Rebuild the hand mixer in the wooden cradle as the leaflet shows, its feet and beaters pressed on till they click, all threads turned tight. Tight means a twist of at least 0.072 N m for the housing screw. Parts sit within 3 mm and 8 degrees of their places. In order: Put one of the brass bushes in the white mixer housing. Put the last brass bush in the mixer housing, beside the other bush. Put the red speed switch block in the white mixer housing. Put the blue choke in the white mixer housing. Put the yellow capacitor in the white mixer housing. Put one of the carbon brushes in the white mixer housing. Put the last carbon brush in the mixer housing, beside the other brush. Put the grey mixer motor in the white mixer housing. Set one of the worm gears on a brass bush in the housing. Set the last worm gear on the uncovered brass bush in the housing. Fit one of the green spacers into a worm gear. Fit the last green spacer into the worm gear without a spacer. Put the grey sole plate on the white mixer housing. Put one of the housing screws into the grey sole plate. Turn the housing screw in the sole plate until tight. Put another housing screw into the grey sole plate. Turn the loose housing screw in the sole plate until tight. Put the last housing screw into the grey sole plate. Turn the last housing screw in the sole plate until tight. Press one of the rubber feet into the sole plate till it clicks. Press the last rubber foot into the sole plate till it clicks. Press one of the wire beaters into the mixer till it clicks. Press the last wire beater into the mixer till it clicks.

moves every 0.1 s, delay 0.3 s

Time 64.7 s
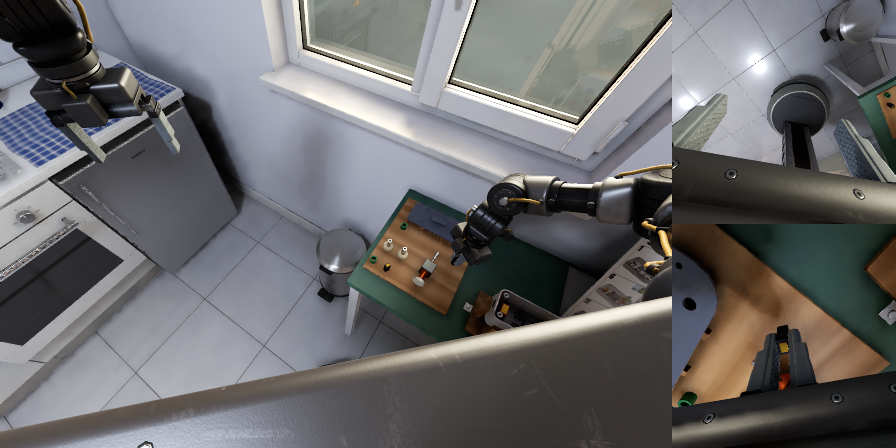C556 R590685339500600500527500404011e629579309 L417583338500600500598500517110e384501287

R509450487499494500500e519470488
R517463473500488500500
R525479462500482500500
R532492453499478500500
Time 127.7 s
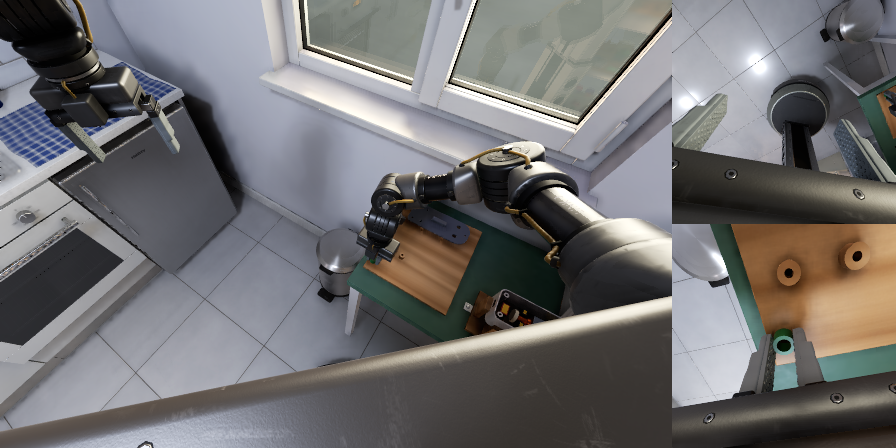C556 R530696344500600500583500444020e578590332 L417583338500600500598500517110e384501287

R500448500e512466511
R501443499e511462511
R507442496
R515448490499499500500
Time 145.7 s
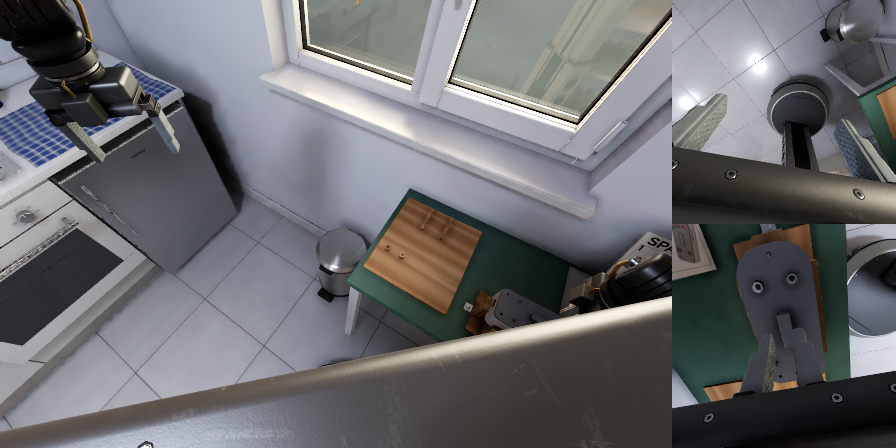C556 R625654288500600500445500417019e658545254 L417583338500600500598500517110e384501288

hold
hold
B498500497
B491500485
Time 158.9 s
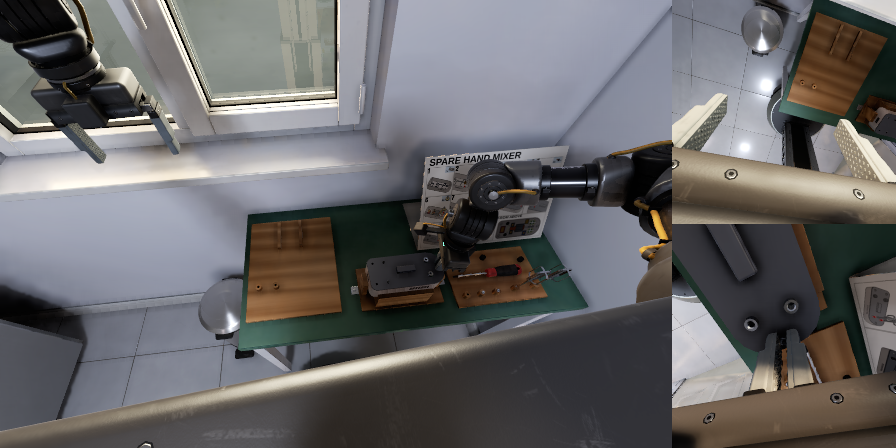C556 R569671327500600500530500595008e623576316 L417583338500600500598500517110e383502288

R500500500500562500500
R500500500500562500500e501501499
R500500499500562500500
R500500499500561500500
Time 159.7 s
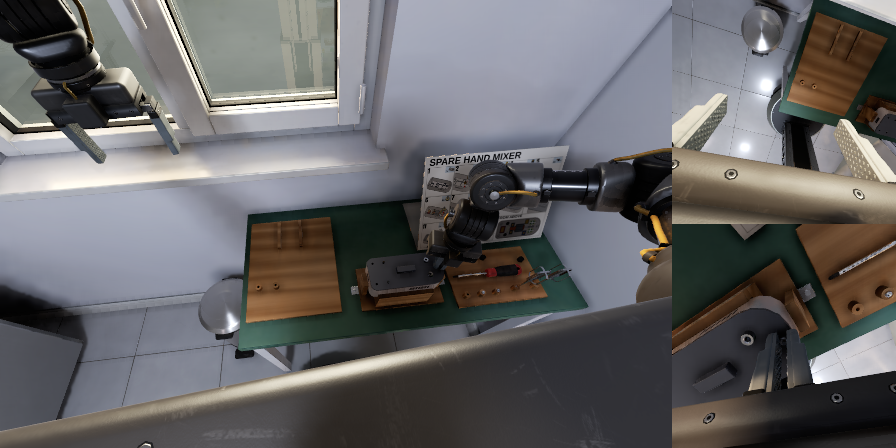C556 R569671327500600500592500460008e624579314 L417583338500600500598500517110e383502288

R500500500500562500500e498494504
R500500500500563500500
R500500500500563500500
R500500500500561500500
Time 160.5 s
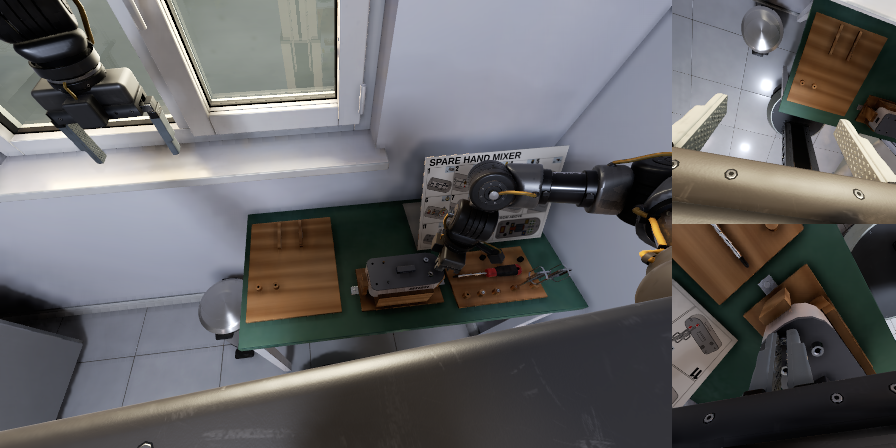C556 R569671327500600500449500414008e624580314 L417583338500600500598500517110e383502288

R500500501500559501510
R500500501500543500506
R500500500500523500500
R499500499500509500500
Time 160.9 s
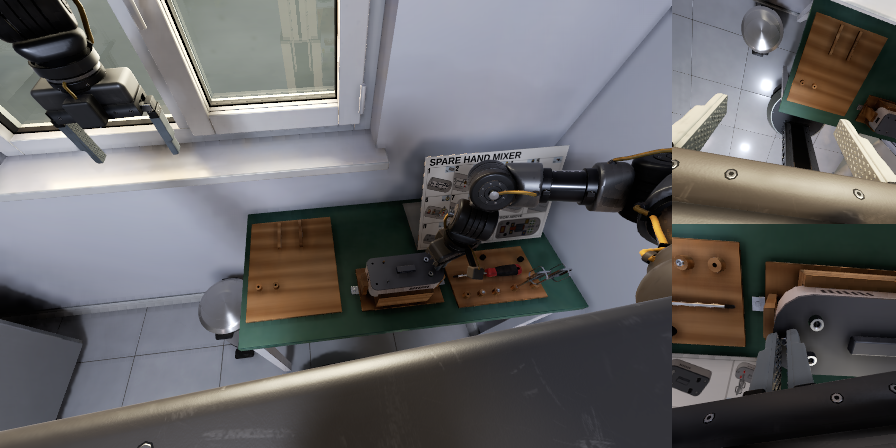C556 R569671327500600500402500480013e624579314 L417583338500600500598500517110e384502288

hold
R500500500
hold
hold
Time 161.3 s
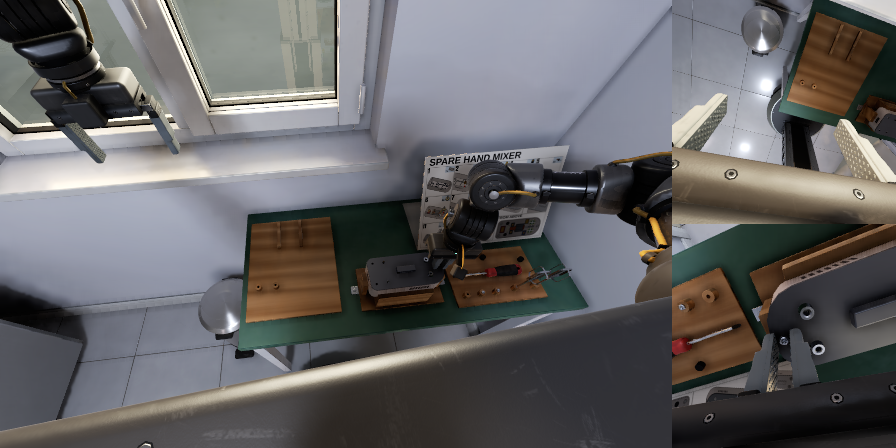C556 R569671327500600500400500501014e624580314 L417583338500600500598500517110e383502288

hold
hold
R500500500500478500500e499496502
R500500500500457500500
R499499500500442500500
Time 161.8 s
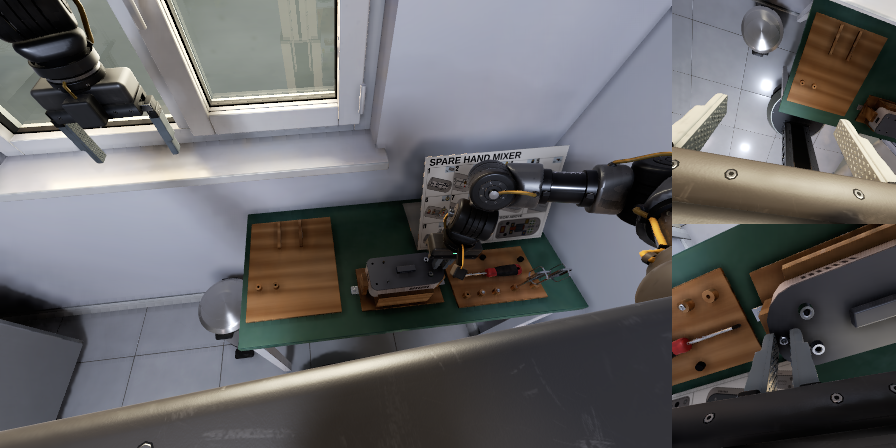C556 R569671327500600500400500501014e624580314 L417583338500600500598500517110e383502288

R499500499500439500500
R500500500500437500500
R501500500500436500500e500494503
R500500500500436500500
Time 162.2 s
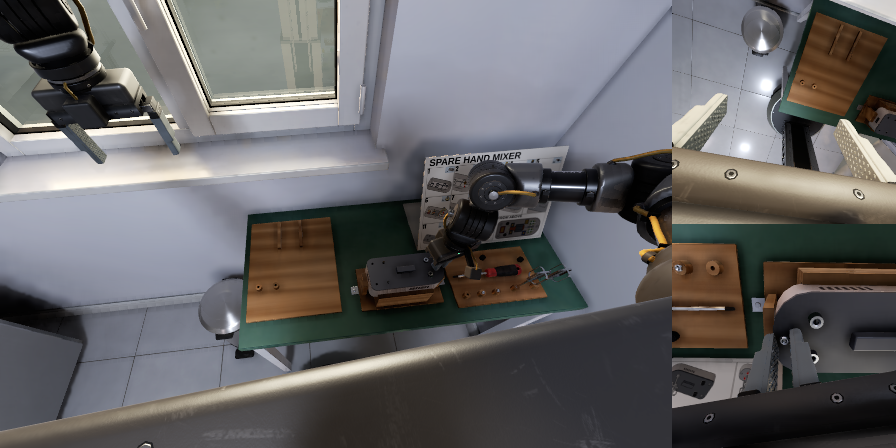C556 R569671327500600500415500447014e624578315 L417584338500600500598500517110e383502288

R500500500501436500500
R500500500501437500500
R500499500500436500500e499494503
R500499500500437500500
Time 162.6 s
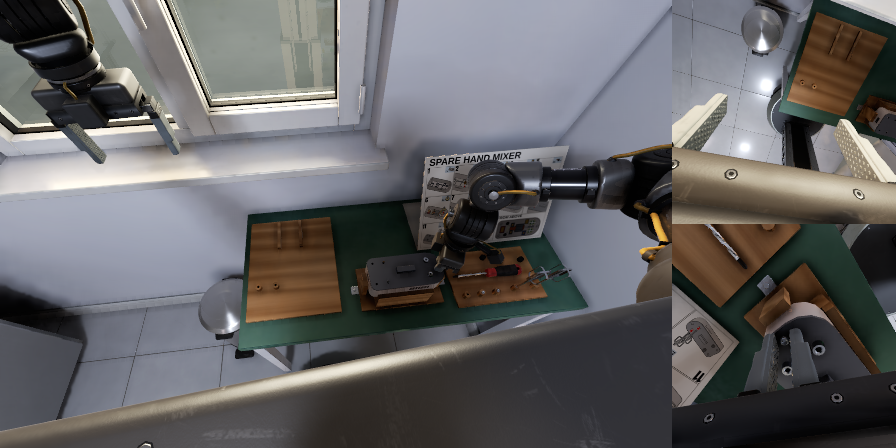C556 R569671327500600500485500401014e623577316 L417583338500600500598500517110e383502288

R500500500500437500500
R500501499500436500500
R500500500500437500500e498495504
R500500500500437500500
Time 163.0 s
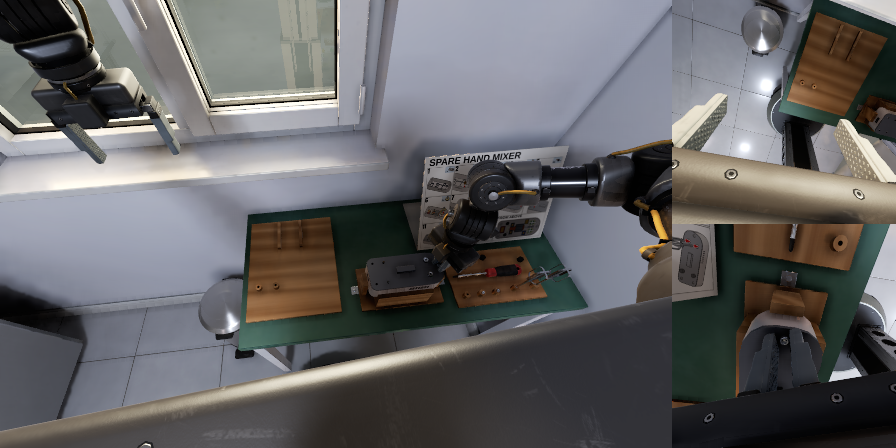C556 R569671327500600500565500424014e623575317 L417584338500600500598500517110e383502288

R500500500500437500500
R499499499500436500500
R500500499500436500500
R500500499500437500500e499494503
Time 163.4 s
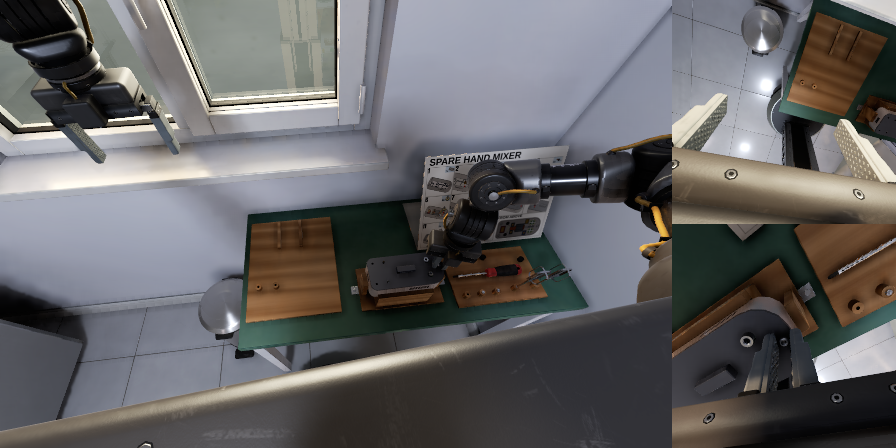C556 R569671327500600500600500499014e622573318 L417583338500600500598500517110e383502288

R500500500500437500500
R499499501500437501500
R500500500500436500500
R501500500500436500500e499494503
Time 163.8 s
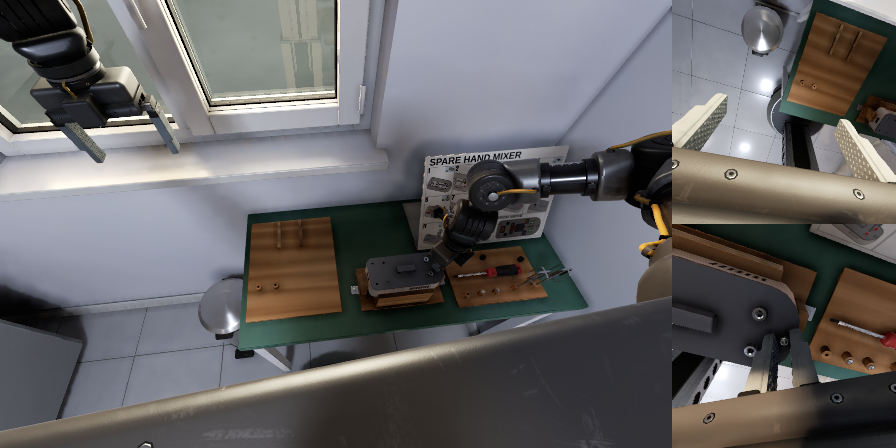C556 R569671327500600500566500575014e622572319 L417583338500600500598500517110e383502288

R500500500500437500500
R500500500500437500500
R500500499500440500486
R500500500500457500500
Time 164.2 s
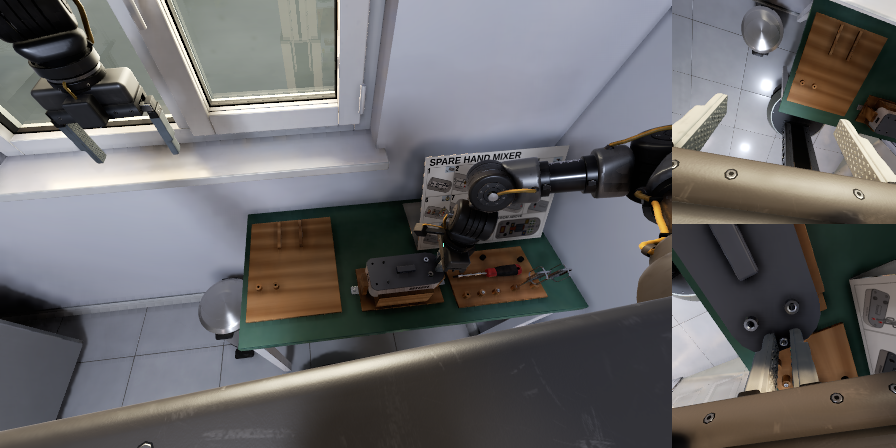C556 R569671327500600500486500599014e621570320 L417583338500600500598500517110e383502288

R500500500500477500500
R500500500500492500500
hold
hold
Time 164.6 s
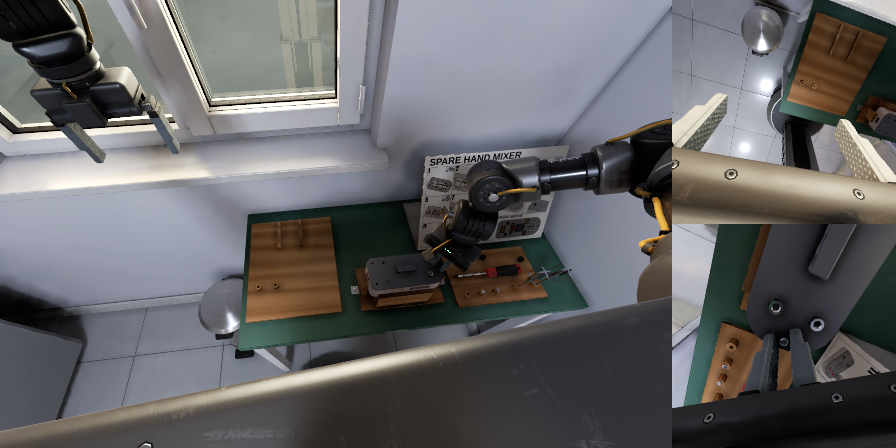C556 R569671327500600500426500567009e621569321 L417583338500600500598500517110e384502288

hold
hold
R500500500500521500500e500499500
R500500500500543500500
R500500500500558500500
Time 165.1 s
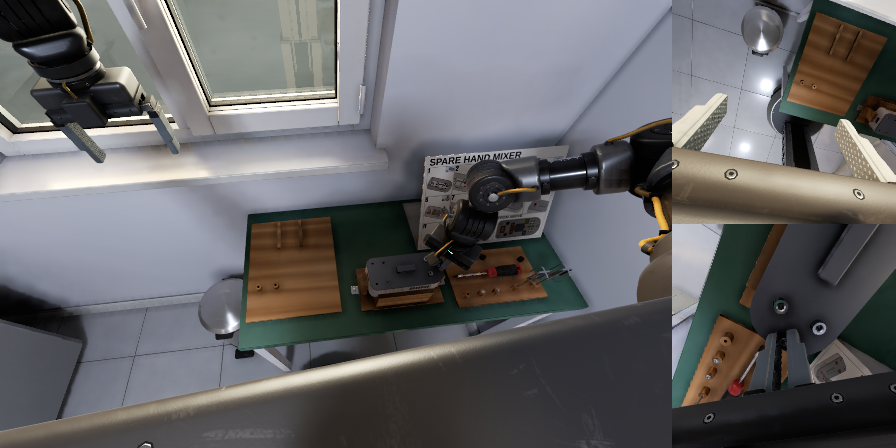C556 R569671327500600500423500564008e621569321 L417583338500600500598500517110e383502288

R500500500500561500500
R500500500500562500500e502503498
R500500500500564500500
R500500500500564500500
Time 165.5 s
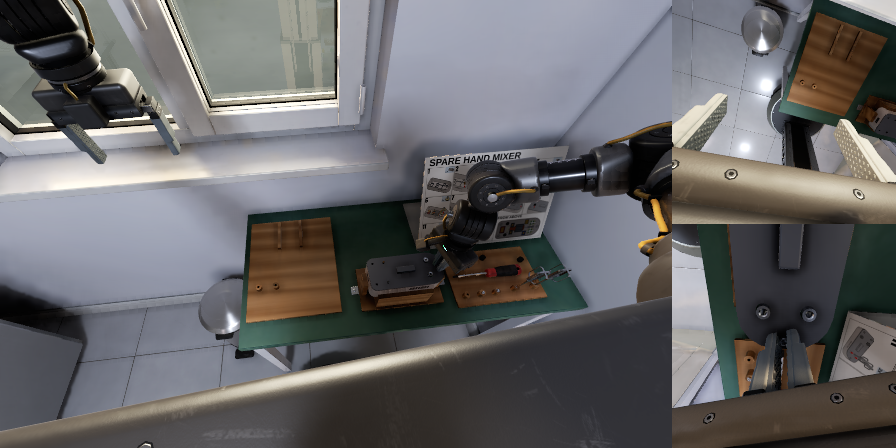C556 R569671327500600500480500598008e621571320 L417584338500600500598500517110e383502288

R500500500500564500500
R500500500500563500500e502503498
R500500499500563500500
R500500499500563500500
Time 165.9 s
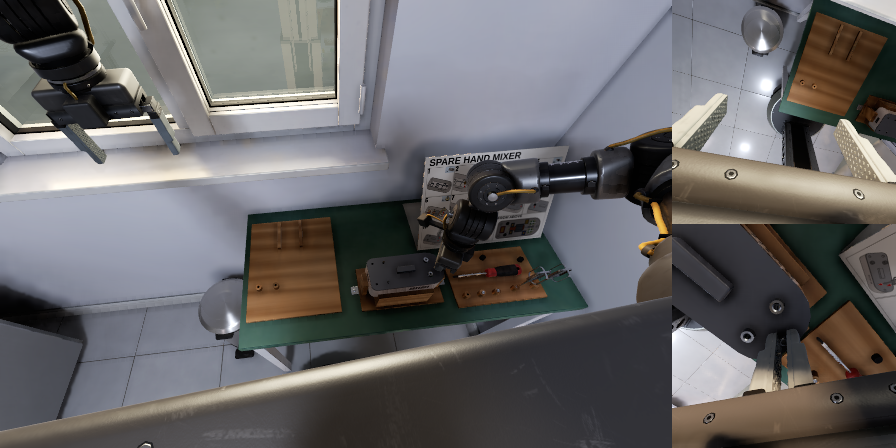C556 R569671327500600500561500579008e622572319 L417583338500600500598500517110e383502288

R500500499500564500500
R500500500500564500500
R500500500500563500500e500502499
R500500500500563500500
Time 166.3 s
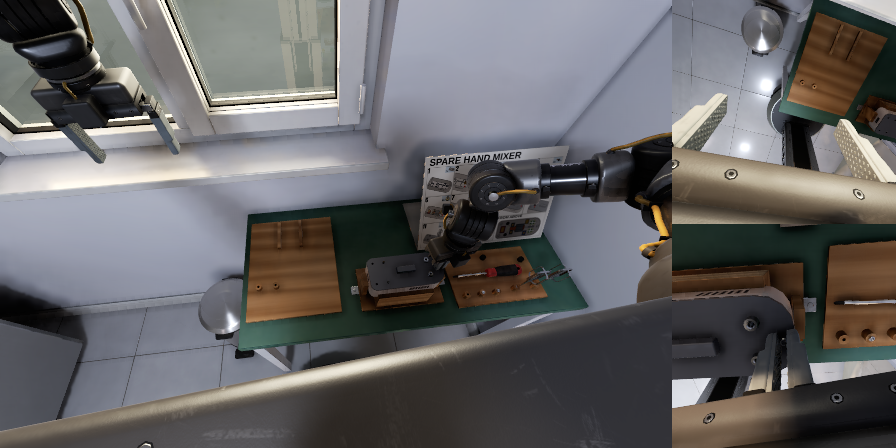C556 R569671327500600500600500505008e623574317 L417583338500600500598500517110e383502288

R500500500500563500500
R500500500500563500500
R500500500500563500500
R500500500500564500500e501502499
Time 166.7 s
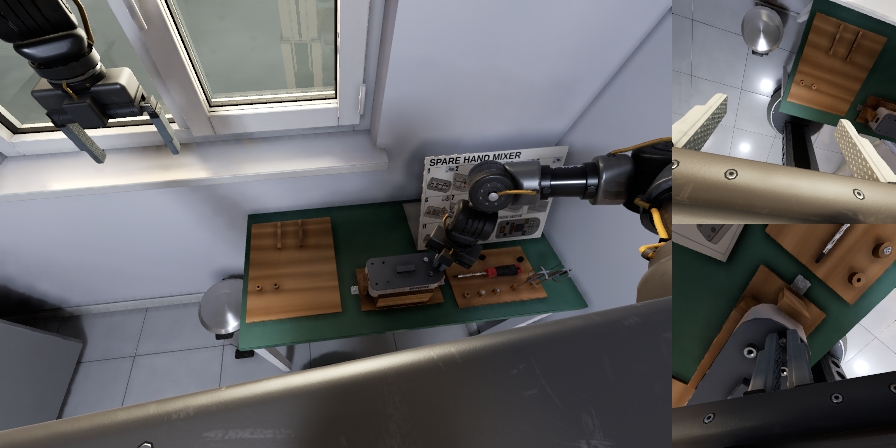C556 R569671327500600500569500428008e623575317 L417583338500600500598500517110e383502288

R500500500500563500500
R500500500500564500500
R500500500500564500500
R500500500500563500500
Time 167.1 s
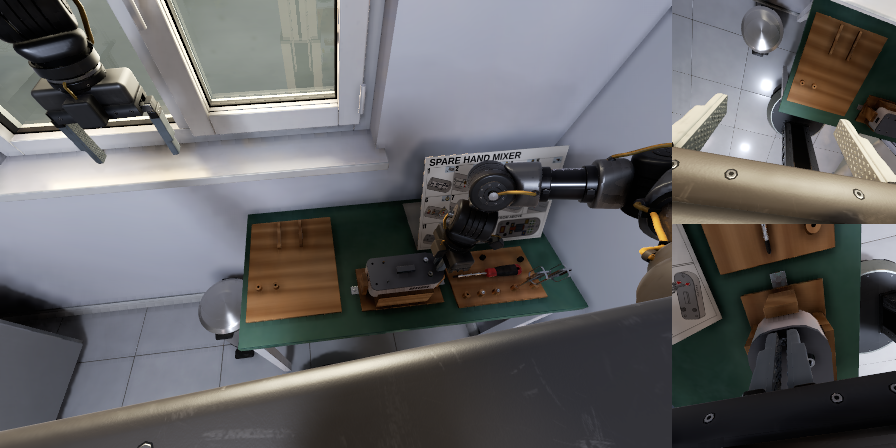C556 R569671327500600500491500400008e623576316 L417583338500600500598500517110e383502288

R500500500500564500500e502502498
R500500500500563500500
R500500500500560500510
R500500500500544500506
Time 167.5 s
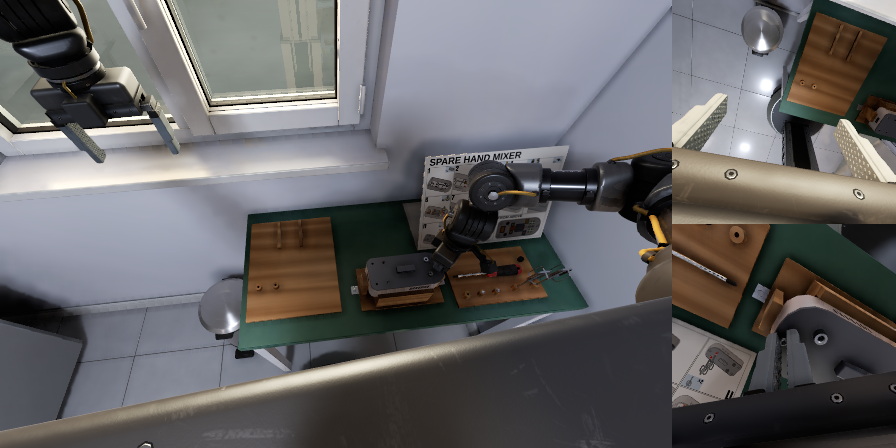C556 R569671327500600500419500442008e624579315 L417583338500600500598500517110e383502288

R500500500500523500500
R500500499500508500500
hold
hold
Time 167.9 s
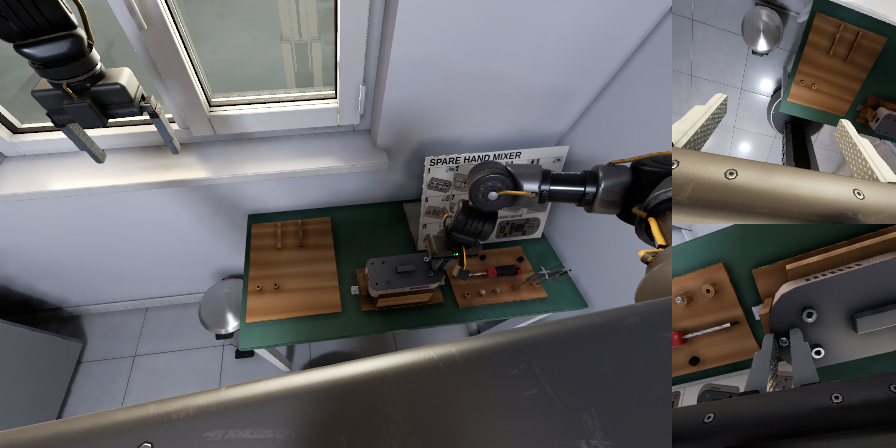C556 R569671327500600500400500499014e624580314 L417583338500600500598500517110e383502288

hold
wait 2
R500499500500479500500
R500499500500457500500e501495502
R500500500500442500500
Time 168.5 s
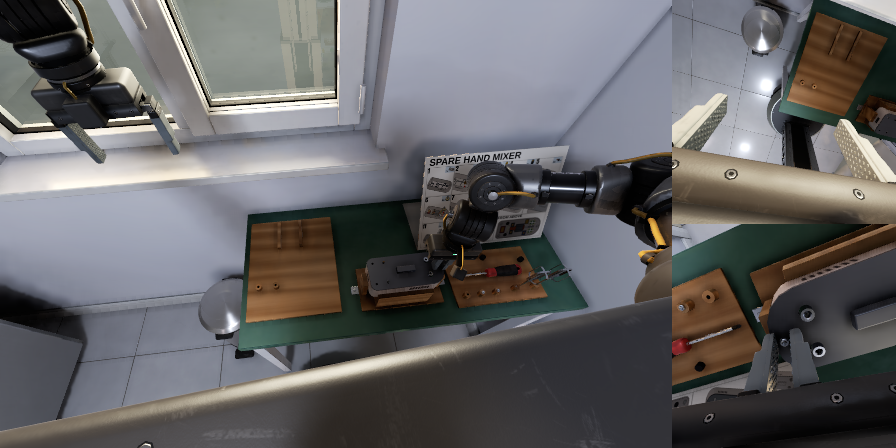C556 R569671327500600500400500500014e624580314 L417583338500600500598500517110e383502288

R500500500500439500500
R499500500500438500500
R500500500500436500500e499494503
R500500500500436500500
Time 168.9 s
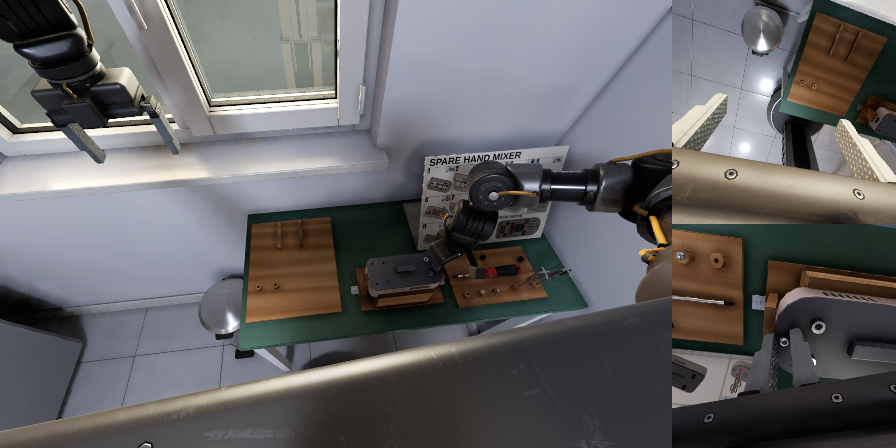C556 R569671327500600500421500438014e624579315 L417583338500600500598500517110e383502288

R500499500500436500500
R500500500500436500500
R500500500500436500500
R500500500500437500500e500495503
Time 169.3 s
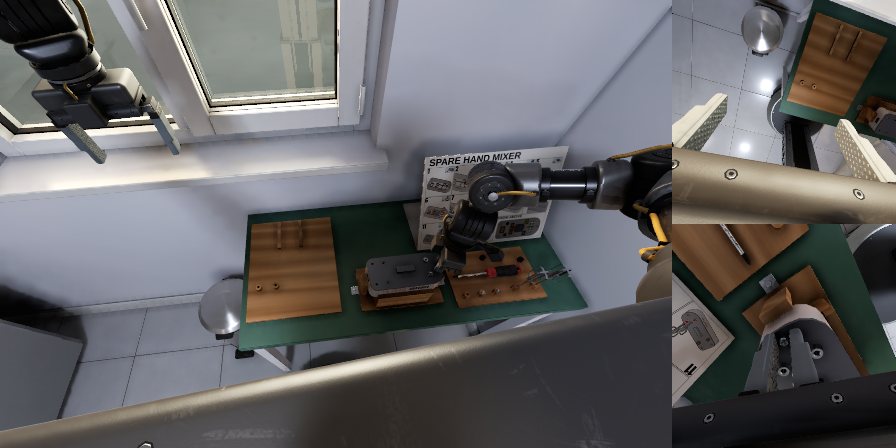C556 R569671327500600500495500400014e623577316 L417584338500600500598500517110e383502288

R500499500501437500500
R500499500501437500500
R500500500500436500500e499494503
R500500500500436500500
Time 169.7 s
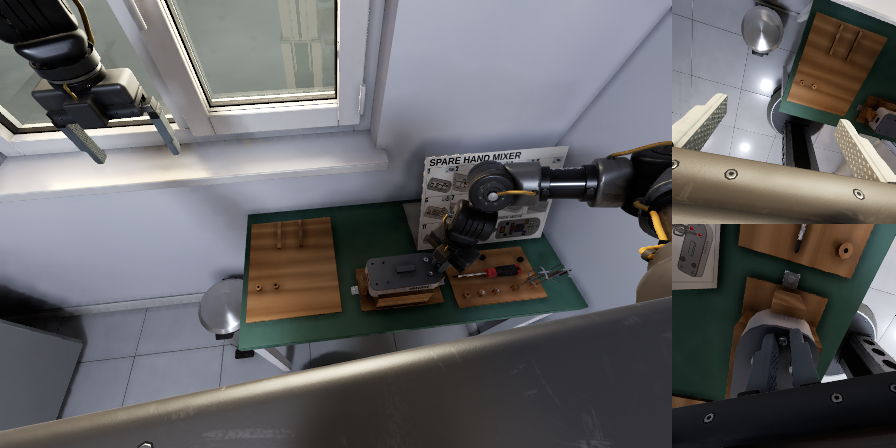C556 R569671327500600500573500431014e623575317 L417583338500600500598500517110e383502288

R500500500500437500500
R500500499500437500500
R499500500500437500500
R499500500500437500500e498494504
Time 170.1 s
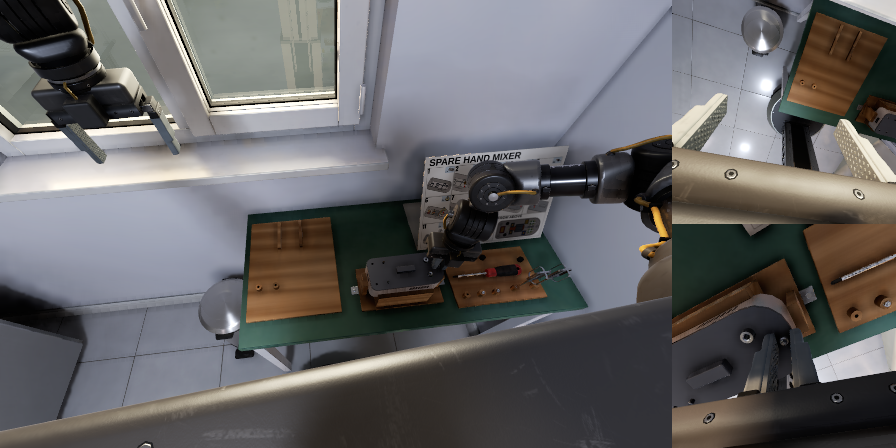C556 R569671327500600500599500510014e623574318 L417583338500600500598500517110e383502288

R500499500500436500500
R500499500500437500500
R500500499500437500500
R500500499500437500500e498495503
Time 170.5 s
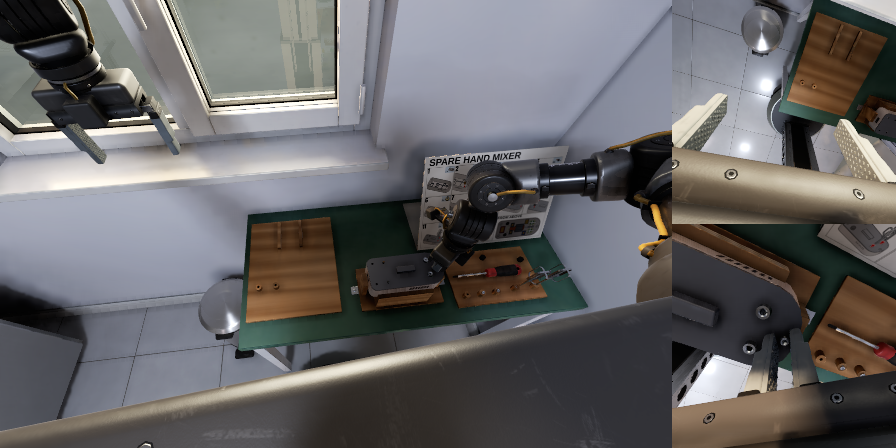C556 R569671327500600500557500582014e622572319 L417583338500600500598500517110e383502288

R500500500500436500500
R500499500500437500500
R500500500500441500486
R500500500500457500500
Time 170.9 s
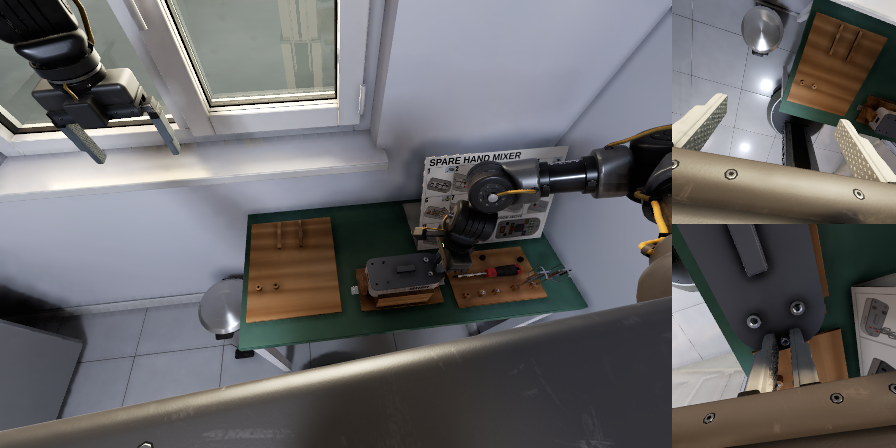C556 R569671327500600500475500597014e621570320 L417583338500600500598500517110e383502288

R500500500500477500500
R500500500500491500500
hold
hold
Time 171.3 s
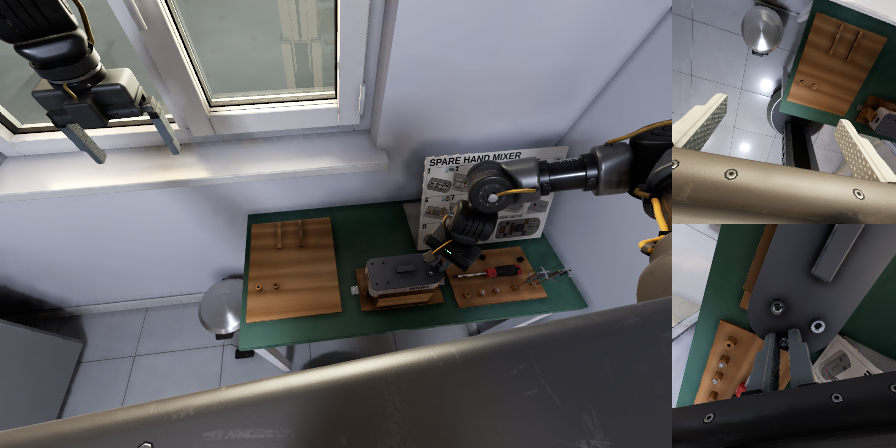C556 R569671327500600500424500566008e621569320 L417583338500600500598500517110e383502288

hold
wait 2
R500500500500521500500e500498501
R500500500500543500500
R500500500500558500500
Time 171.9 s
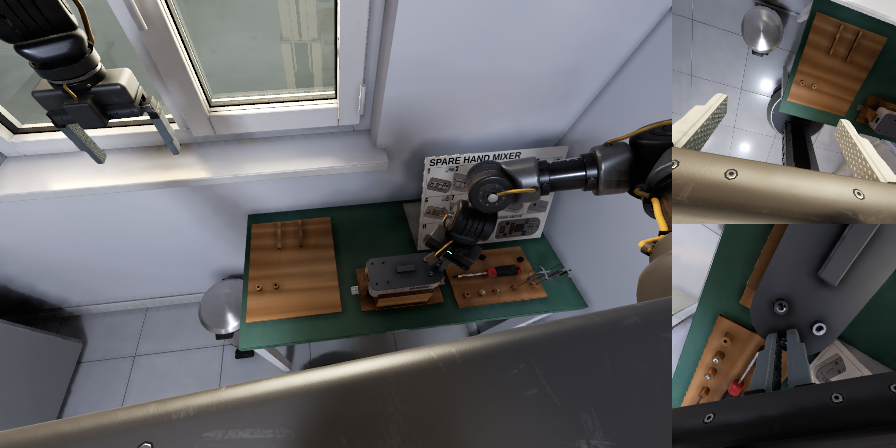C556 R569671327500600500423500564008e621569320 L417583338500600500598500517110e383502288

R500500500500561500500
R500500500500563500500
R500500500500564500500e502503498
R500500499500564500500
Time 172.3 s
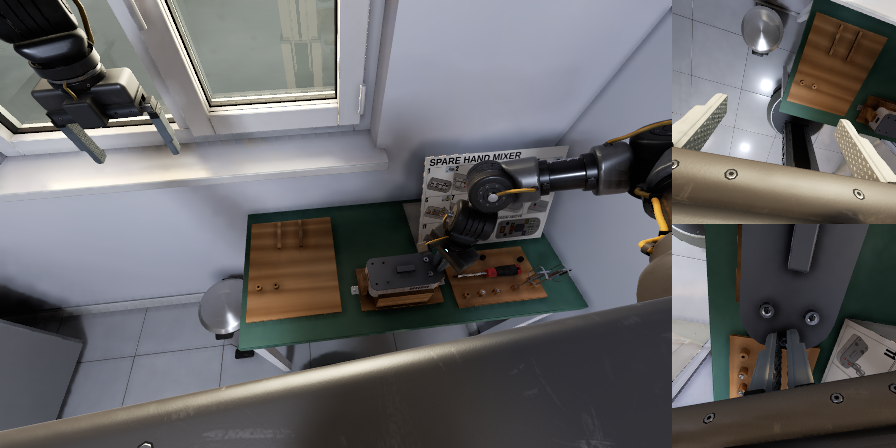C556 R569671327500600500470500595008e621570320 L417583338500600500598500517110e383502288

R500500499500563500500
R500500499500563500500
R500500500500563500500
R500500500500564500500e503502498
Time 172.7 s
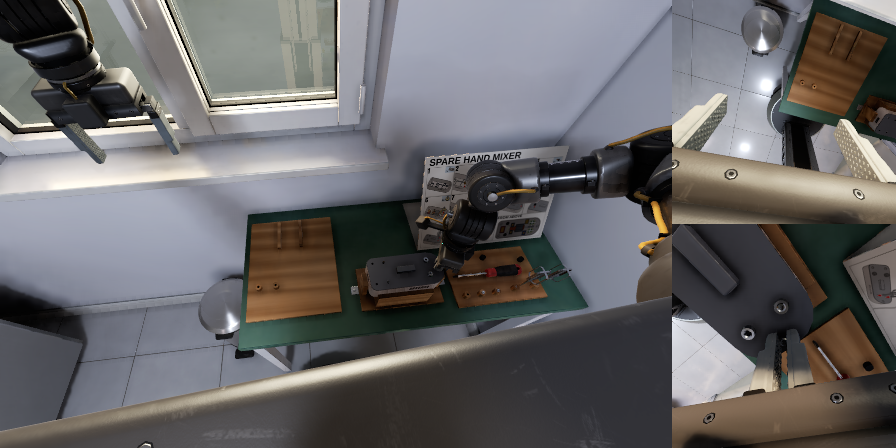C556 R569671327500600500553500585008e622572319 L417583338500600500598500517110e383502288

R500500499500564500500
R500500499500563500500
R500500499500563500500
R500500500500563500500e501503498
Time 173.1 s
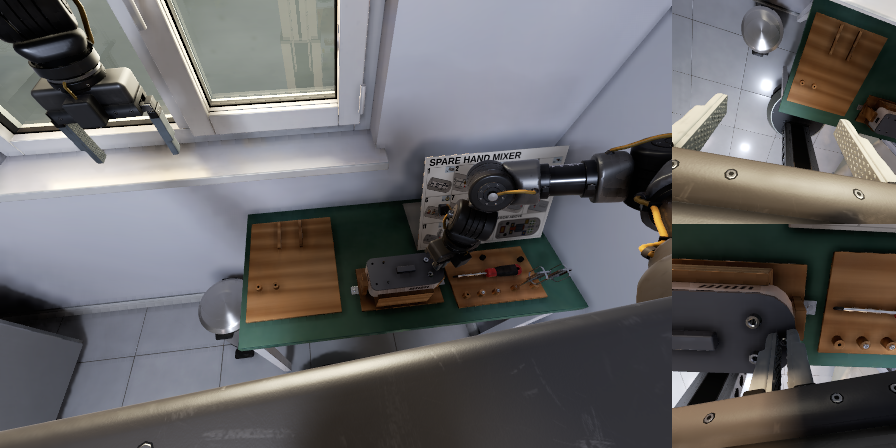C556 R569671327500600500599500516008e622574318 L417583338500600500598500517110e383502288

R500500500500563500500
R499500500500564500500
R499500500500564500500
R499500500500564500500e501502499
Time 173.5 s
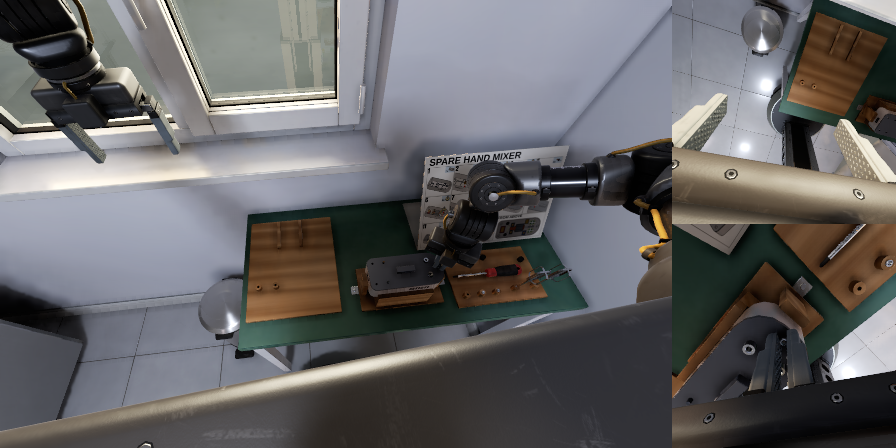C556 R569671327500600500577500436008e623575317 L417583338500600500598500517110e383502288

R499500500500564501500
R499500500500563501500
R499500501500563500500
R499500501500563500500
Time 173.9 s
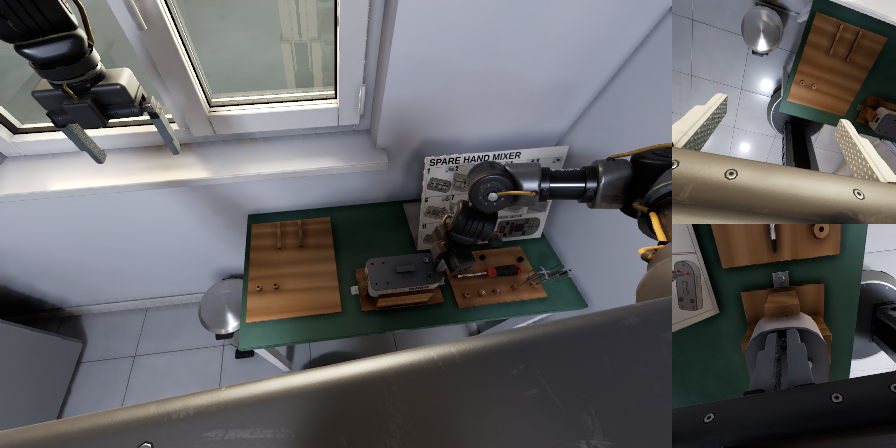C556 R569671327500600500501500400008e623577316 L417583338500600500598500517110e383502288

R500500501500564500500e501503498
R500500500500563501500
R500500500500560500510
R500500500500543500506
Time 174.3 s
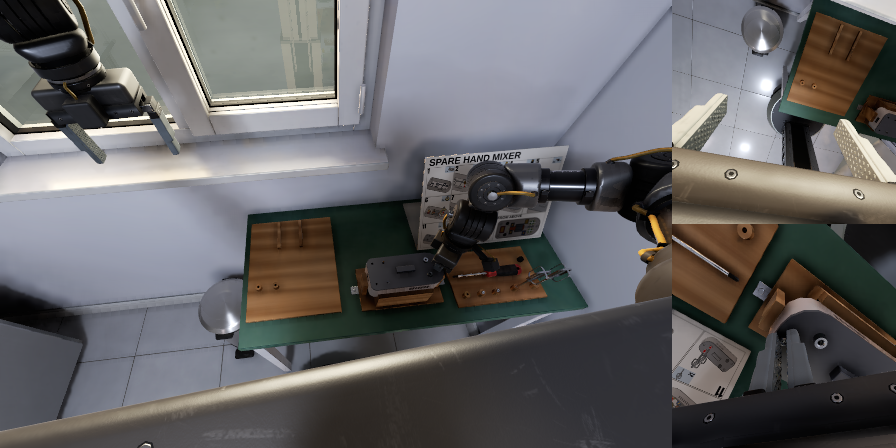C556 R569671327500600500426500433008e623579315 L417583338500600500598500517110e383502288

R500500500500523500500
R500500500500509500500
hold
hold
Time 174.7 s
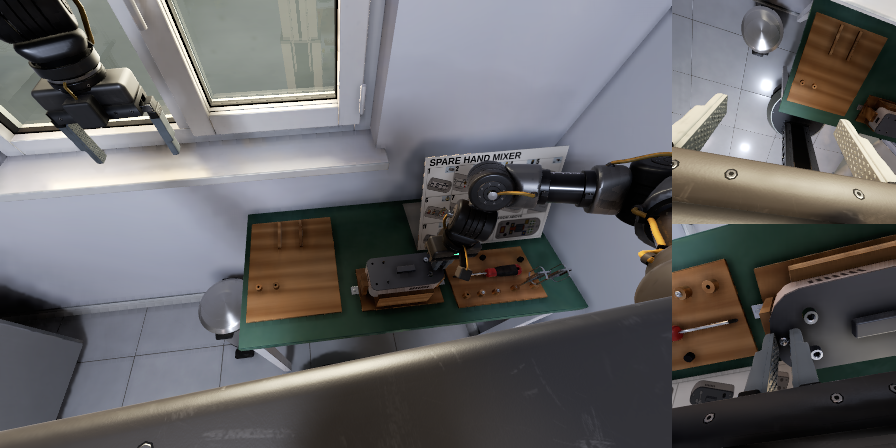C556 R569671327500600500400500496018e624580314 L417583338500600500598500517110e383502288

hold
hold
hold
R500500499500479500500e501496502
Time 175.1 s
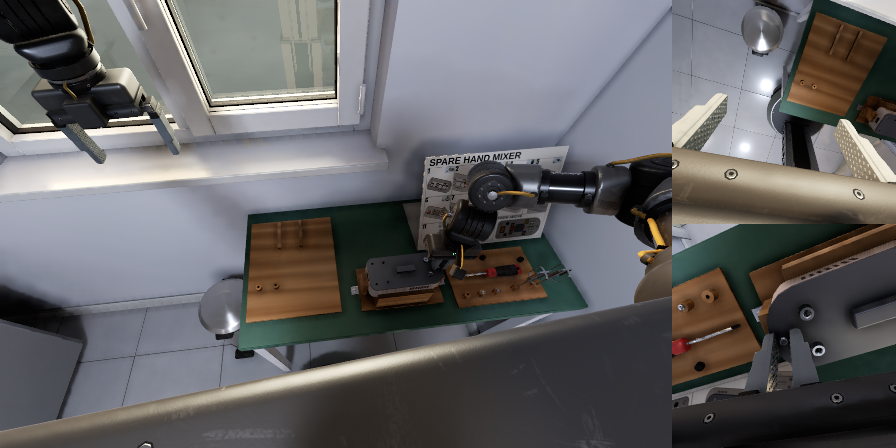C556 R569671327500600500400500501014e624580314 L417583338500600500598500517110e383502288

R500500499500457500500
R500499500500442500500
R500499500500439500500
R500500500500437500500e500494503
R500500500500436500500
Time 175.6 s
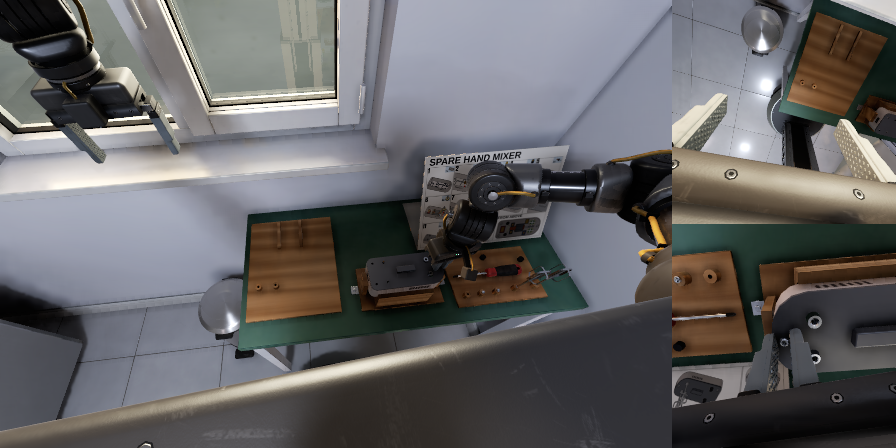C556 R569671327500600500410500456014e624579315 L417583338500600500598500517110e383502288

R500499500500437500500
R500500500500436500500
R500500500500437500500
R500500500500437500500e499494503
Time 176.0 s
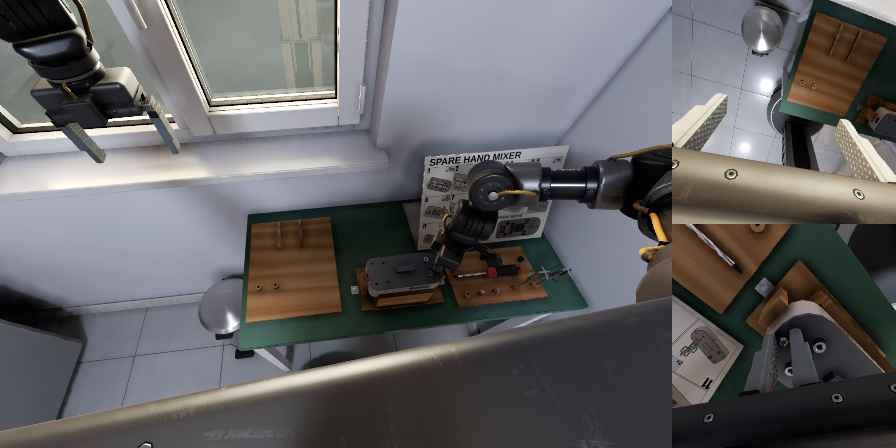C556 R569671327500600500475500403014e623577316 L417583338500600500598500517110e383502288

R500499500501437500500
R500500500501437500500
R500500500500436500500
R500500500500436500500
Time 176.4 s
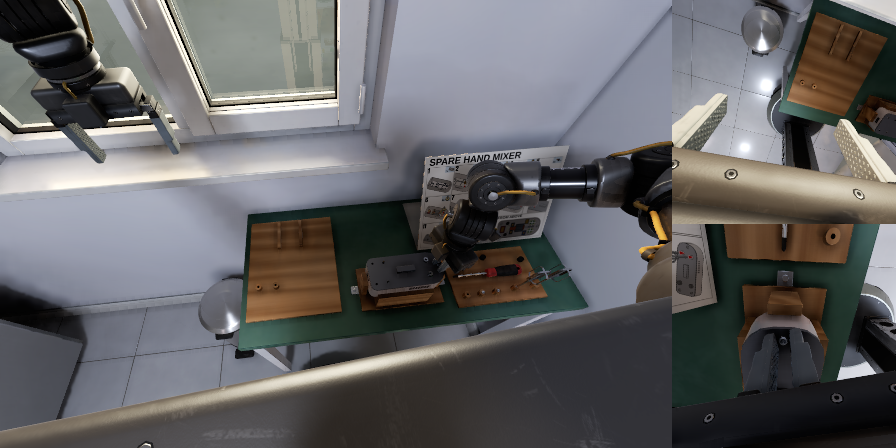C556 R569671327500600500556500417014e623576317 L417583338500600500598500517110e383502288

R500499500500436500500e500494503
R500500499500437500500
R500500500500437500500
R500500500500437500500
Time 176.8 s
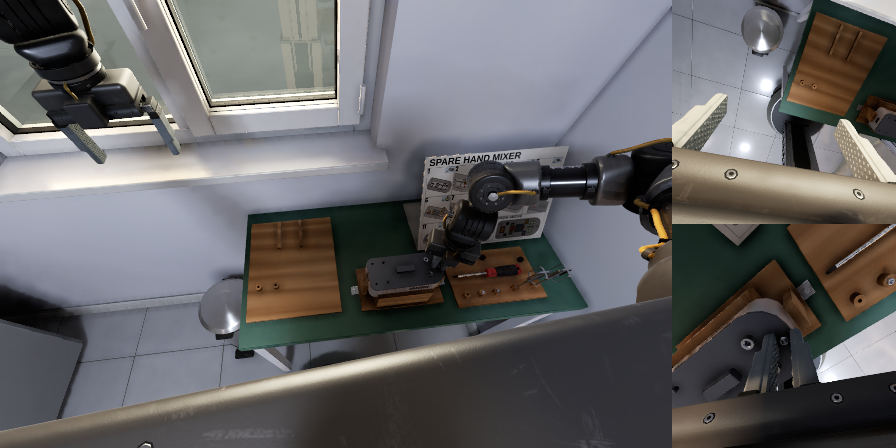C556 R569671327500600500599500489014e623574317 L417583338500600500598500517110e383502288

R500499500500438500500e499494503
R500499499500437500500
R500500500500436500500
R500500500500437500500e498495503
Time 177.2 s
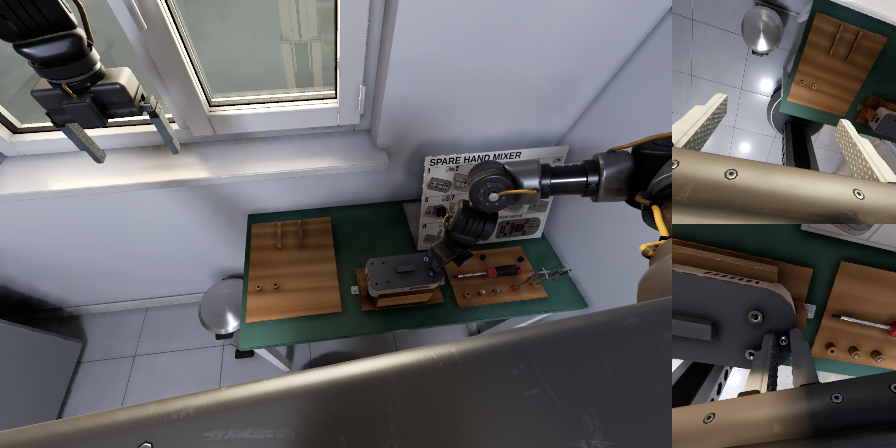C556 R569671327500600500574500567014e622573318 L417583338500600500598500517110e383502288

R500500500500437500500
R499500500500437500500
R500500499500437500500
R500500500500440500486e499494503
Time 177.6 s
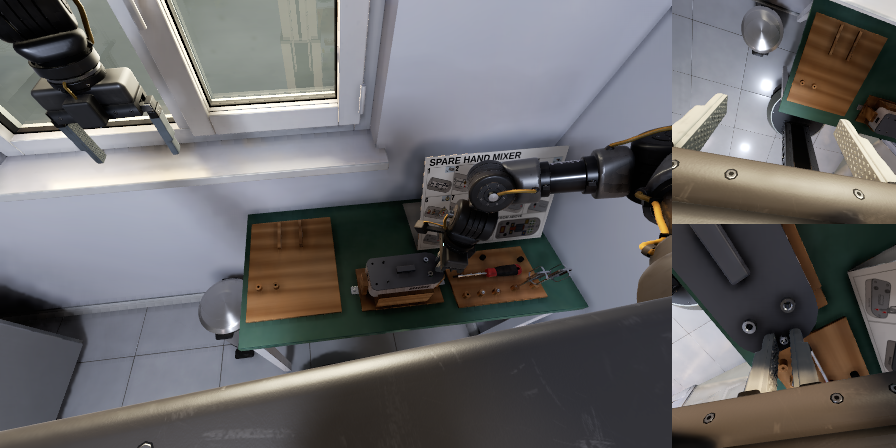C556 R569671327500600500497500600014e621570320 L417583338500600500598500517110e383502288

R501500500500457500500
R500499500500477500500
R500500499500492500500
hold
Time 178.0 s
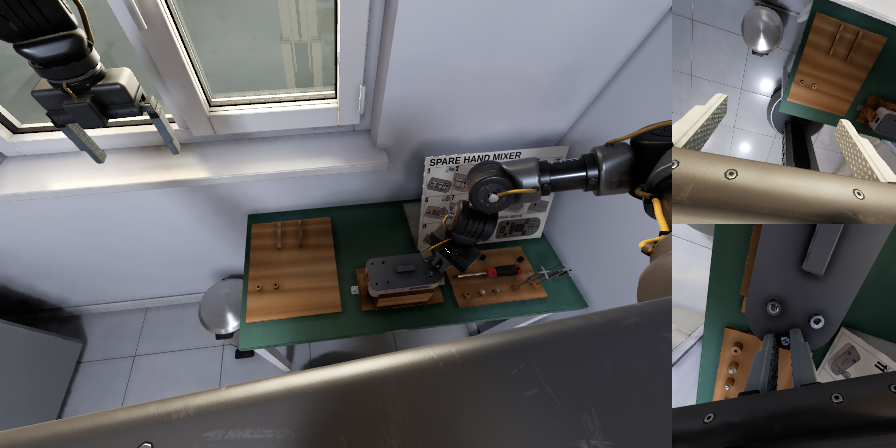C556 R569671327500600500428500569013e621569321 L417583338500600500598500517110e383502288

hold
R500500500500500500500
hold
hold
R500500500500521500500
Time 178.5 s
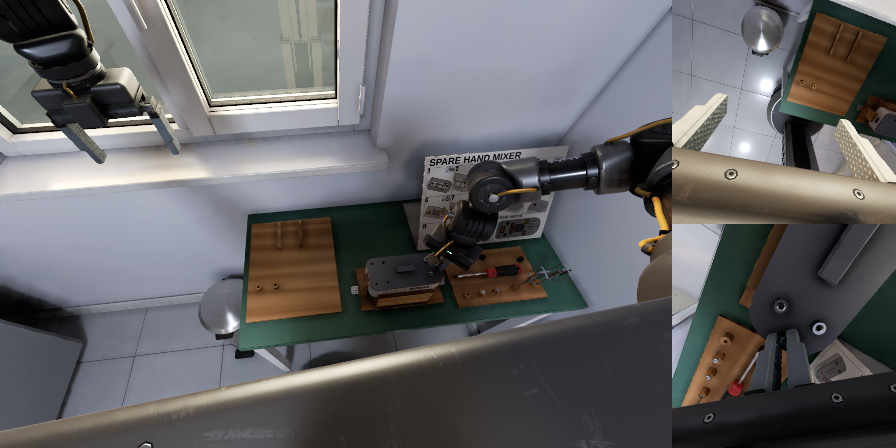C556 R569671327500600500423500564008e621569321 L417583338500600500598500517110e383502288

R500500500500543500500
R500500500500558500500
R500500500500561500500e502503498
R500500500500563500500
R500500500500564500500
